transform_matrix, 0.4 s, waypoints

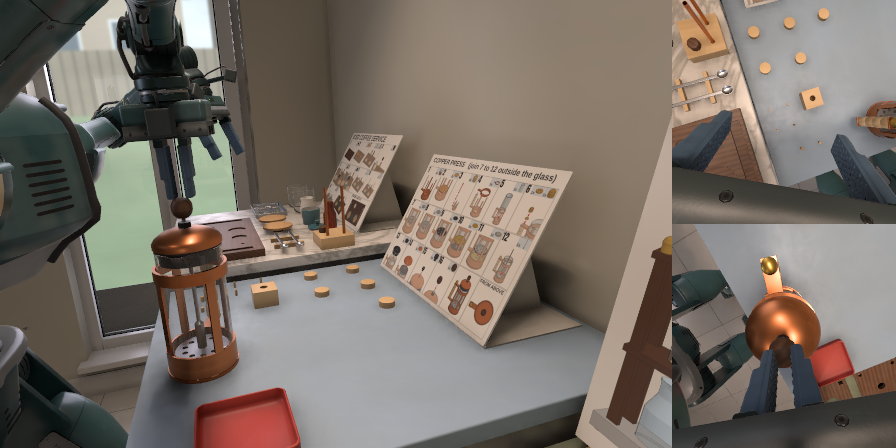R 282 -29 279, 2 2 -100, 97 -22 1, 15. L 366 285 310, 36 -21 -91, -49 -87 0, 98. Base. Camera 326 -680 367, 26 93 -24, 96 -29 -6
right matrix: 0.222 0.975 0.020 0.282 0.975 -0.223 0.024 -0.029 0.028 0.015 -1.000 0.279; gripper: 0.015
left matrix: 0.791 -0.495 0.361 0.366 -0.450 -0.869 -0.205 0.285 0.415 0.000 -0.910 0.310; gripper: 0.098
base: 0.000 0.000 0.000

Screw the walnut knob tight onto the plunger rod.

right matrix: 0.223 0.975 0.015 0.281 0.975 -0.223 0.019 -0.028 0.022 0.010 -1.000 0.277; gripper: 0.042
